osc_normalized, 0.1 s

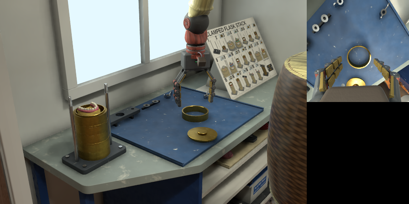R 575 -99 74, 0 1 -100, -55 -84 0, 106. Base. Camera -200 819 568, 68 -63 -38, -69 -73 -3

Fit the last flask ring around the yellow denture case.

[-0.003, -0.010, -0.019, 0.000, 0.000, 0.000, -0.61, 0.000, 0.000, 0.000]
